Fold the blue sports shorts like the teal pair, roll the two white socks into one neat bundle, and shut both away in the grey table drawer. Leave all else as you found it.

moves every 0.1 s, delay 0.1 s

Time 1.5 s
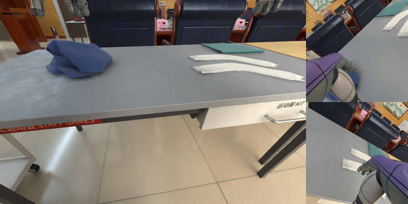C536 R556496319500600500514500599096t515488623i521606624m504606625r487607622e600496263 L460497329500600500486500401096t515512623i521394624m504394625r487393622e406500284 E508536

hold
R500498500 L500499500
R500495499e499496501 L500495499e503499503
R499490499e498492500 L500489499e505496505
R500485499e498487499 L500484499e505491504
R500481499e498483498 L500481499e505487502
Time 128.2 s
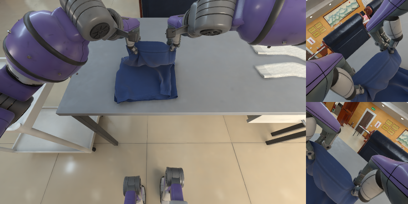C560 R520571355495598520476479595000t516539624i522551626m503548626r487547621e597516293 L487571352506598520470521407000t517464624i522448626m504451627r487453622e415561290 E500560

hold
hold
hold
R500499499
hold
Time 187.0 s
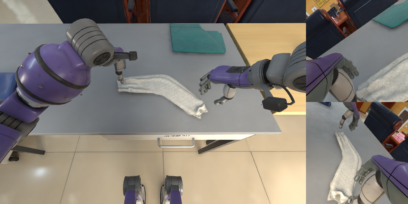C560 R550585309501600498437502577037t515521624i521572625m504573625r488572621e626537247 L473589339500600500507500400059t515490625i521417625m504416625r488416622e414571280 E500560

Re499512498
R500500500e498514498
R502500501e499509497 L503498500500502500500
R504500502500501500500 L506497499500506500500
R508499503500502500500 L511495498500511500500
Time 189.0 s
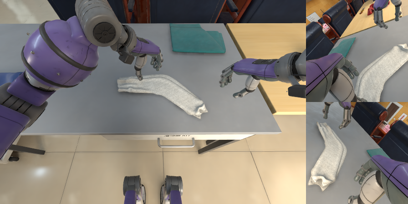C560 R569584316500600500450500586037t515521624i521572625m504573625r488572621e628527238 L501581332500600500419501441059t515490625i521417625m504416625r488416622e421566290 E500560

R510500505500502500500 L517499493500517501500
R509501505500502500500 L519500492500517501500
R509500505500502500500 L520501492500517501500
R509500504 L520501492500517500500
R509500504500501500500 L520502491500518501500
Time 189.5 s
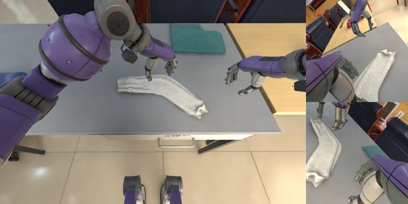C560 R574584319500600500452500588037t515521624i521572625m504573625r488572621e628525237 L511581327499600501404499471059t515490625i521417625m504416625r488416622e428564294 E500560

R509501504500501500500 L519502491500517501500
R509501505500501500500 L519502490500517501500
R509500505500502500500 L520503489500517501500
R508500504 L519503490500517501500
R508501504 L519504489500517501500
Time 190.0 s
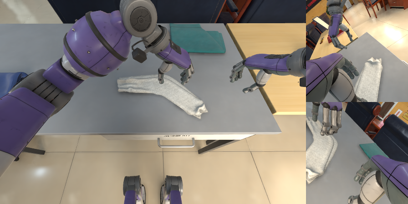C560 R579584321500600500454500589037t515521624i521572625m504573625r488572621e628525237 L522582322497600501400497504059t515490625i521417625m504416625r488416622e438563298 E500560

R508501505500501500500 L519504489500517501500
R508501505500502500500 L519505489500517501500
R510501504500502500500 L517505489500515500500
R510501502500502500500e500486499 L514504491500512500500e508500501
R506500503e499478504 L512504492500511501500e512496504
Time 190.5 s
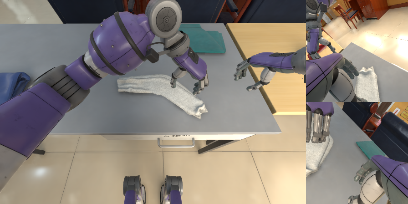C560 R584584323500600500457500591037t515521624i521572625m504573625r488572621e628523236 L532585316496600503406495534059t515490625i521417625m504416625r488416622e448562300 E500560

R504501504e495462512 L513505491500513501500
R505501506e488442519 L516507489500515501500
R505501507501501499500e489459518 L519508487500517501500
R506502506e500502503 L519509486500517501500
R506502504500502500500e502508500 L516508488500514501500
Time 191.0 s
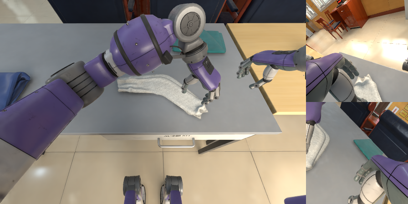C560 R587585326501600500458500591037t515521624i521572625m504573625r488572621e626507242 L540588310495600504419494558059t515490625i521417625m504416625r488416622e459560301 E500560

R505502502e492478509 L512506490500511500500e513496501
R502500502e488469513 L506505495500506500500e505495502
R501500501 L502506498500503500500e501495502
Re499496501 L502510499500502500500e500499500
L503513499500502500500
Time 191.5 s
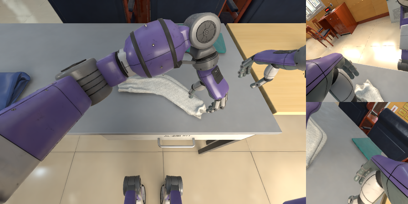C560 R588585327501600500460500591037t515521624i521572625m504573625r488572621e623500246 L544593307495600505427493568059t515490625i521417625m504416625r488416622e463558302 E500560

L503516498500503500500e501503499
Re500499500 L503516498500503500500e500498501
L503516499500503500500e500495502
Re499496501 L502515499500503499500e500495503
L502514499500502500500e500496502
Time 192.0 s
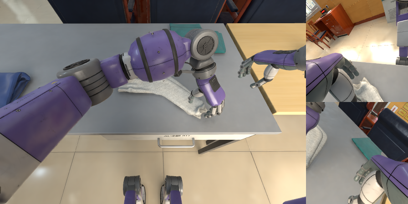C560 R588585327501600500460500592037t515521624i521572625m504573625r488572621e623500246 L545601306495600505431493572059t515490625i521417625m504416625r488416622e464557302 E500560

Re499498500 L502510499500501500500e501496502
L502506499e501497501
Re498497501
hold
hold
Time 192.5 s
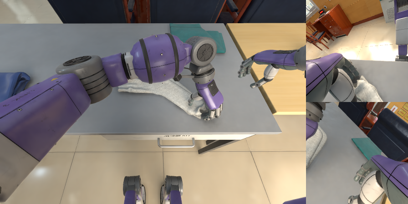C560 R588585327501600500460500592037t515521624i521572625m504573625r488572621e623499246 L546604306495600505431493572059t515490625i521417625m504416625r488416622e464556303 E500560

hold
hold
L499500501t500497500i500503500m500503500r500503500
L498500502t500495500i500505500m500505500r500505500
L498500502i500505500m500505500r500505500
Re498496501 L498500502t500496500i500505500m500505500r500505500
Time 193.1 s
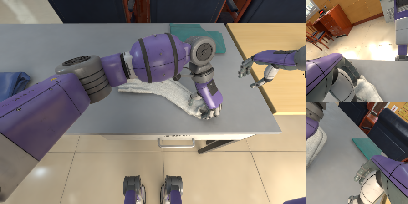C560 R588585327501600500460500591037t515521624i521572625m504573625r488572621e623500245 L545604306495600505431493572051t515487625i521421625m504421625r488420622e464556303 E500560

L498500502t500496500i500505500m500505500r500505500
L498500502t500496500i500505500m500505500r500505500
R500500500 L498501502t500496500i500505500m500505500r500505500
L498501502t500496500i500505500m500505500r500505500
L498501502t500496500i500505500m500505500r500505500
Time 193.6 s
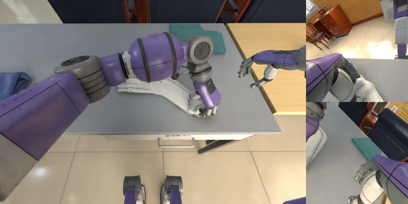C560 R588585327501600500460500591037t515521624i521572625m504573625r488572621e623500245 L544604308495600505431493572038t516481625i521429626m504428625r488428622e463556303 E500560

L498500502t499495500i500506500m500505500r500505500
L498500502t499495500i500506500m500505500r500505500
L498501502t500495500i500506500m500505500r500505500
L498501502t500494500i500506500m500505500r500505500
Lt500494500i500506500m500505500r500505500
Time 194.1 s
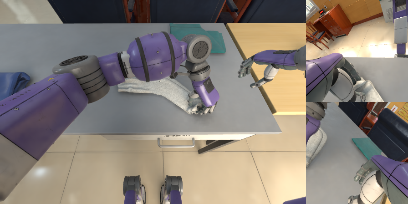C560 R588585327501600500460500591037t515521624i521572625m504573625r488572621e623500245 L543604309495600505431493572022t515474625i521438626m504437625r488436622e462556303 E500560

L498501502t500494500i500506500m500505500r500505500
L498501502t500494500i500506500m500505500r500505500
L498501502t500493500i500507500m500505500r500505500
L498501502t500493500i500507500m500505500r500505500
L498501502t500492499i500508499m500505500r500505500
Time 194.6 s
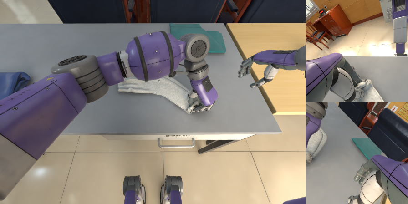C560 R588585327501600500460500591037t515521624i521572625m504573625r488572621e623500245 L542604310495600505431493572008t515468625i521445627m504444626r488443622e462556303 E500560

L499502502t500492499i500508498m500505500r500506500
L499502502t500492499m500505500r500506500
L499502502t501496499i500504499m500506500r500506500
Lt501494498m500502499
L499502501t503477492i498514494m500506496
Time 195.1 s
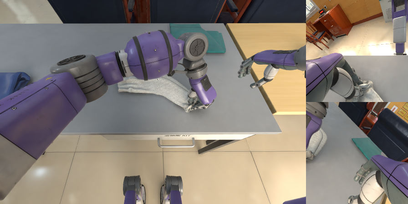C560 R588585327501600500460500591037t515521624i521572625m504573625r488572621e623500245 L541604311495600505431493572002t514466625i522448626m504450626r488452622e461556303 E500560

Lt505461482i497523489m501510494
Lt507452472i496530484m501514492
hold
hold
hold
L500500500499501499500t508453472i496530483
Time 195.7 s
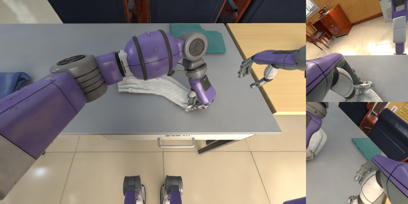C560 R588585327501600500460500591037t515521624i521572625m504573625r488572621e623500245 L541604311495600505431493572000t514463625i521449626m504449626r488452622e461556303 E500560

L499497501497501497500
L498493502495500495500
L497490503493500493500m501515491
L496490504492500492500
L496491505492500492500
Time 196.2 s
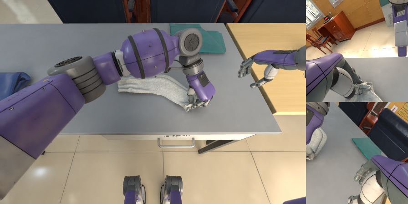C560 R588585327501600500460500591037t515521624i521572625m504573625r488572621e623500245 L541601311504600496432505573000t514461625i522448626m504449626r488452622e458558303 E500560

L495492505492500492500
L495493505492500493500
L494494507492500493500
L493495507492500492500
L492495508492500492500
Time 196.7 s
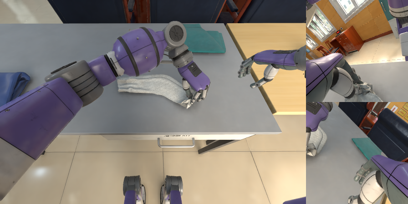C560 R588585327501600500460500591037t515521624i521572625m504573625r488572621e623500245 L538597314518597481434526570000t513461624i522448626m503449626r488452622e456561301 E500560

L492496508492500493500
L494497506494500495500
L497498504496500497500
L498499502
L500500501
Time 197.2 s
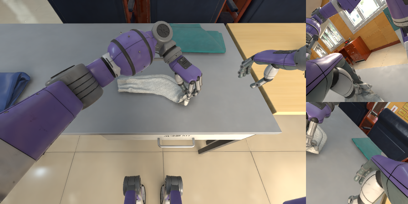C560 R588585327501600500460500591037t515521624i521572625m504573625r488572621e623500245 L535595317528591471437540566000t513461624i522448626m503449626r488452622e456562301 E500560

hold
L500500500
hold
L499500499 B501499500
L497500498 B502497500
L495501496 B504495500
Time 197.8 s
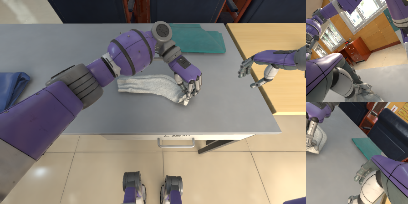C560 R588585327501600500460500591037t515521624i521572625m504573625r488572621e623500245 L535595317528592471437540566000t513461624i522448626m503449626r488452622e456562301 E500560

L494500495 B505494500
L492500494 B507493500
L490500492 B508491499
L490501492 B508490499
L490500491e484502497 B509489500
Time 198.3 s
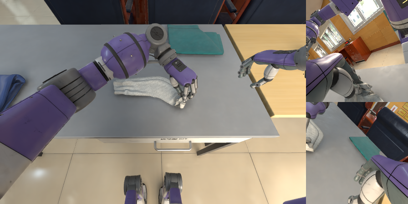C560 R588585327501600500460500591037t515521624i521572625m504573625r488572621e623500245 L530595313528592471437540566000t513461624i522448626m503449626r488452622e449565299 E500560

L489500490 B510489500
L487500490 B510488499
L488501490 B510488499
L489500491 B509489500
L489500492 B509490500
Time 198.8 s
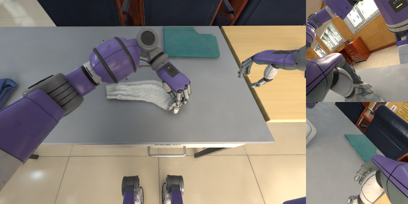C560 R588585327501600500460500591037t515521624i521572625m504573625r488572621e623500245 L523595308528592471437540566000t513461624i522448626m503449626r488452622e440566297 E500560

L490500492 B508491500
L492500493 B507492499
L493500495 B505493499
L495500495 B504495500
L497500497 B503497500
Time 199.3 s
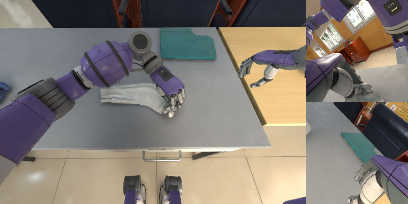C560 R588585327501600500460500591037t515521624i521572625m504573625r488572621e623500245 L519595304528592471437540566000t513461624i522448626m503449626r488452622e435568294 E500560

L498500499500500499500
hold
hold
hold
hold
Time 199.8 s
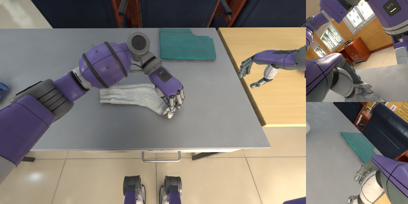C560 R588585327501600500460500591037t515521624i521572625m504573625r488572621e623500245 L519595304528591471437541566000t513461624i522448626m503449626r488452622e434568294 E500560

L498500502499500499500
L496500504497500497500
L494502507495500495500
L493503509493500494500
L493503509493500494500
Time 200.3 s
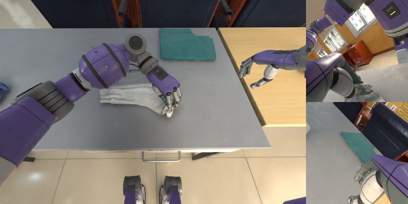C560 R588585327501600500460500591037t515521624i521572625m504573625r488572621e623500245 L517595306534587464440549563000t513461624i522448626m503449626r488452622e435569293 E500560

L492504509493500493500
L492505509493500493500
L493506508493500493500
L494507507493500494500
L494508507493500494500
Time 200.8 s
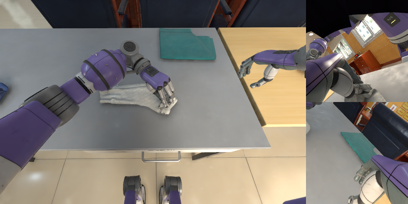C560 R588585327501600500460500591037t515521624i521572625m504573625r488572621e623500245 L513598311546575452448566554000t513461624i522448626m503449626r488452622e438572292 E500560

L495507505495500495500
L497505503497500497500
L498503501498500498500
hold
L500500500
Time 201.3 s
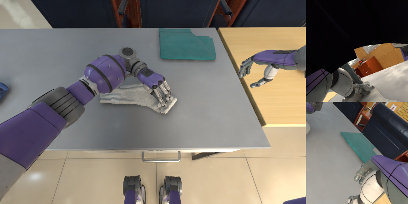C560 R588585327501600500460500591037t515521624i521572625m504573625r488572621e623500245 L512600312549570449451571551000t513460624i522448626m503449626r488452622e440573292 E500560

hold
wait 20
L501499500t508457474i496529484m502515492
L501498499t505475488i498513494m501501497r499489502
L502498498t502511501i500481502m501483500r498471502
L501498499t502535501i500465500m500464500r499461500
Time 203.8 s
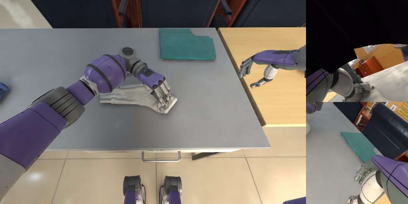C560 R588585327501600500460500591037t515521624i521572625m504573625r488572621e623500245 L512599312549570449451571551000t513459624i522446627m504446626r487446623e440573292 E500560

L500496500t502541500i499467499m501467499r501474498
L499494501t501529499i499477497m500479499
L499494501t500511498i499492498r501494498
L499495501t500506499
L499494502
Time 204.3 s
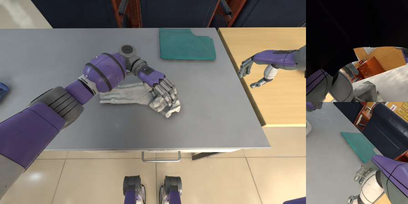C560 R588585327501600500460500591037t515521624i521572625m504573625r488572621e623500245 L512597312549570449451571551071t515496624i521410625m504411625r487412622e439573292 E500560

L498494502t500501500r500499500
L498494501t499499500
L499493501t500498501
L499493501
L499494501t500499500
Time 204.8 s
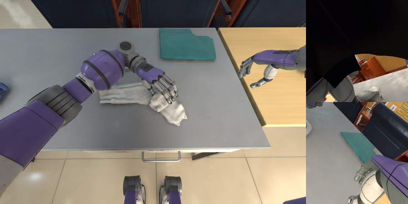C560 R588585327501600500460500591037t515521624i521572625m504573625r488572621e623500245 L511593312549570449451571551072t515497624i521410625m504410626r487410621e438572293 E500560

L499494501
L499494501
L499494502
L499494502500501501500e497493503
L499494501502500502500
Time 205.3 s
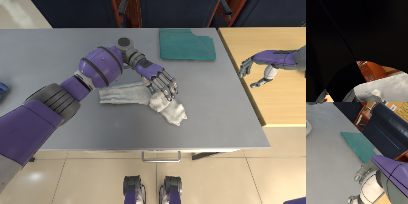C560 R588585327501600500460500591037t515521624i521572625m504573625r488572621e623500245 L511589313549571449451571551071t515496624i521410625m504410626r487410621e438570294 E500560

L499493500505500504500
L499492500507500507500
L500490500509500509500
L501490499510500510500
L501492499511500510500
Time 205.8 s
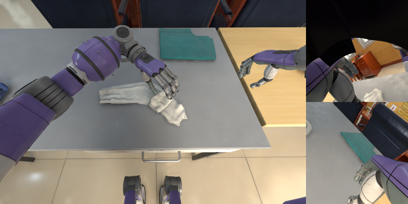C560 R588585327501600500460500591037t515521624i521572625m504573625r488572621e623500245 L510586314540582458444558559071t515496624i521410625m504410626r487410621e433565296 E500560

L501495499510500509500
L502496499510500510500
L502498498510500510500
L503499497510500510500
L503500496510500510500
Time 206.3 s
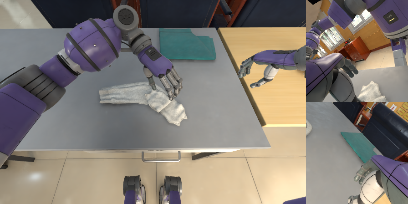C560 R588585327501600500460500591037t515521624i521572625m504573625r488572621e623500245 L510584313523594476435534568071t515496624i521410625m504410626r487410621e432559299 E500560

L504500495511500510500
L505500495510500509500
L506501494510500509500
L506502494511500510500
L506504494510500510500e506488507
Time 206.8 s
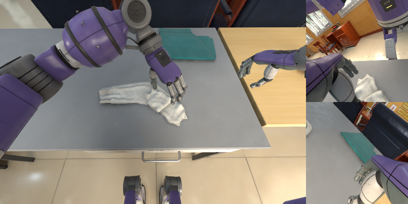C560 R588585327501600500460500591037t515521624i521572625m504573625r488572621e623500245 L512585311505600496431506572071t515496624i521410625m504410626r487410621e433554301 E500560

L505503495507500508500
L504502496505500505500
hold
hold
L499500500500500500500
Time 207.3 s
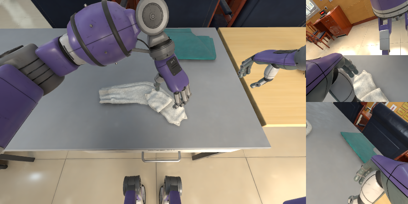C560 R588585327501600500460500591037t515521624i521572625m504573625r488572621e623501245 L514586310494600506431491572071t515496624i521410625m504410626r487410621e435550303 E500560

hold
L500500500t500496500i500504500m500503500r500503500
L503501498t500494500i500506500m500505500r500505500
L506503494499500499500t500494500i500506500m500505500r500505500
L509507490t500499500i500501500m500501500r500504500
L511509488499500499500t500491500i500505500m500502499
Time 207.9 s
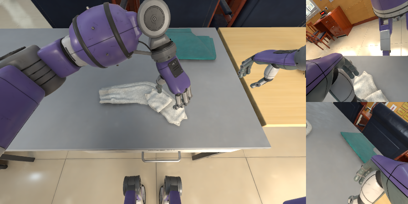C560 R588585327501600500460500591037t515521624i521572625m504573625r488572621e623501245 L516587307495600505431492572060t515490624i521416625m504415626r487416621e437552303 E500560

L512511488498500498500t500498500i500502500m500502500
L511512488498500498500t500493500i500505500m500503500
L511513488498500498500t500503500i500499500
L511514489498500498500
L510515490498500498500
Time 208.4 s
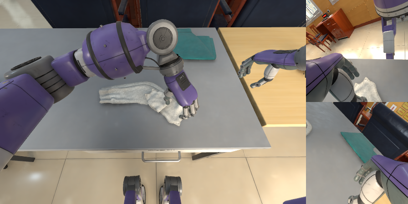C560 R588585327501600500460500591037t515521624i521572625m504573625r488572621e623501245 L523595300498600501431498572055t515488624i521418625m504418625r487417621e440558301 E500560

L509516491t500501500
L506518493499500499500
L504518496
L502515498
L501511499
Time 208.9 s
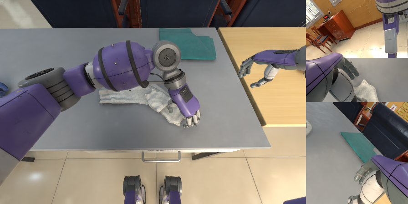C560 R588585327501600500460500591037t515521624i521572625m504573625r488572621e623501245 L526603297499600500431500572056t515489624i521418625m504418625r487417621e441563299 E500560

L501506499
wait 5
Lt500499500i500501500
L499500501t500495500i500505500m500505500r500505500
L498500502
L498500503t500495500i500505500m500505500r500505500
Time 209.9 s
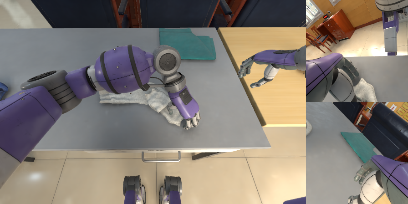C560 R588585327501600500460500591037t515521624i521572625m504573625r488572621e623501245 L525604297500600500431499572051t515487624i521421625m504421625r487419622e441564298 E500560

L498500502t500496500i500505500m500505500r500505500
L497500502t500496500i500505500m500505500r500505500
L497500502t500496500i500505500m500505500r500505500
L498500503t500496500i500504500m500505500r500505500
L498500503t500496500i500504500m500505500r500505500
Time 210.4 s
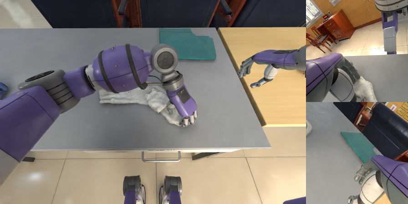C560 R588585327501600500460500591037t515521624i521572625m504573625r488572621e623501245 L524604299500600500431500572037t515480624i521428625m504428625r487427622e441563298 E500560

L498500502t500496500i500504500m500505500r500505500
L498501502t500496500i500504500m500505500r500505500
L498501503t500496500i500504500m500505500r500505500
L498500502t500496500i500504500m500505500r500505500
L498500502t499496500i500504500m500505500r500505500
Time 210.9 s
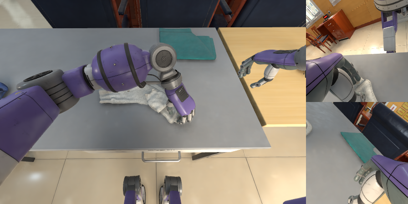C560 R588585327501600500460500591037t515521624i521572625m504573625r488572621e623501245 L523604300500600500431500572024t516474624i521434625m504436625r487435622e440563298 E500560

L498500502t500496500i500504500m500505500r500505500
L497500503t500496500i500505500m500505500r500505500
Lt500496500i500505500m500505500r500505500
L498500502t500496500i500505500m500505500r500505500
L498500502t500496500i500505500m500506500r500505500
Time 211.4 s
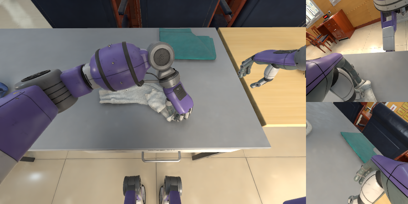C560 R588585327501600500460500591037t515521624i521572625m504573625r488572621e623501245 L522604301500600500431500572011t515468624i521441625m504444626r487443622e439563298 E500560

L498500502t500496500i500505500m500506500r500505500
L498500502t500496500i500505500m500506500r500505500
Lt500495500i500506500m500505499r500505500
Lt500494500i500506499r500505500
Lt500493499i500507498
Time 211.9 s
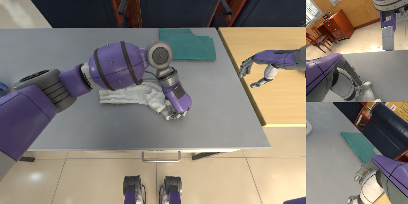C560 R588585327501600500460500591037t515521624i521572625m504573625r488572621e623501245 L521604302500600500431500572002t515465625i521447626m504450626r487450622e439563298 E500560

L500501500t501489497i499507498m500505498
Lt503472488i498517493m501510495
Lt506458477i497525487m502515492
Lt507454472i497528485m502516491
Lm502516491
hold
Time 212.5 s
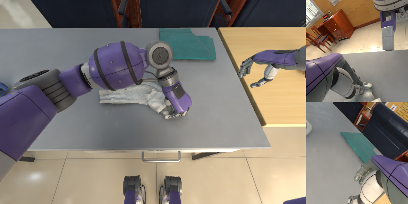C560 R588585327501600500460500591037t515521624i521572625m504573625r488572621e623501245 L521604302500600500431500572000t516463625i521449626m504452626r487453622e438563298 E500560

hold
L499498501499500499500t506453472i496529484
L498495502498500498500e496496501
L496492505496500496500
L494489507495500495500
L492489508494500494500
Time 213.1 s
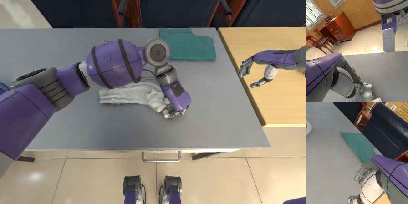C560 R588585327501600500460500591037t515521624i521572625m504573625r488572621e623501245 L520602303504600496431506572000t516462625i522449626m504453626r487453622e436562298 E500560

L492491508494500494500
L493494507495500496500
L495496505497500497500
hold
Li495530483
